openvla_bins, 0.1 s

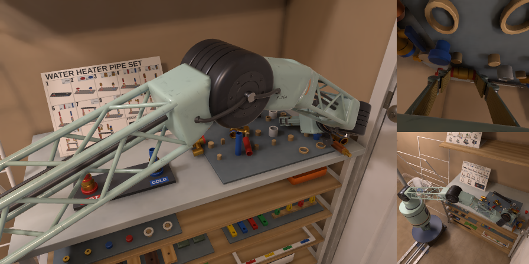R 366 -48 1102, -12 -3 99, -99 13 -11, 71. Base. Camera 623, -4 -83 -55

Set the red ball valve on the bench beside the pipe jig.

128 125 126 128 128 128 86 128 128 128
